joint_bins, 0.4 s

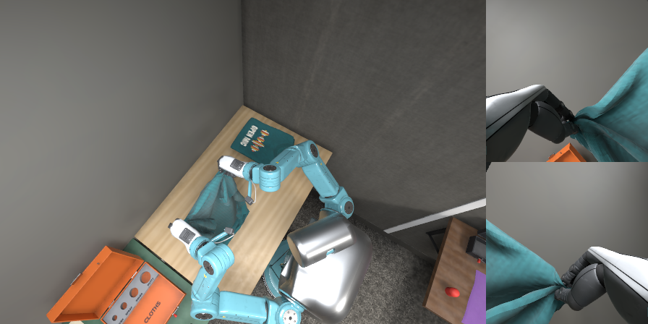R joints 138 13 -66 80 60 -98 58, 550 -35 567, 46 2 -89, 89 3 46, 0, tips 15 28 124, 20 43 123, 4 44 124. L joints 119 26 -35 92 44 -115 36, 544 212 568, 45 1 -89, -89 -3 -45, 0, tips 16 -35 124, 22 -50 126, 4 -47 126. Torso joints 225. Base. Camera 279 205 1385, 25 -34 -91, -83 -55 -2

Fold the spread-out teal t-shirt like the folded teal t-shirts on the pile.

146 120 130 104 136 126 115 0 128 128 128 128 128 128 128 128 128 160 129 109 103 146 133 129 0 128 128 128 128 128 128 128 128 128 128 128 128 128
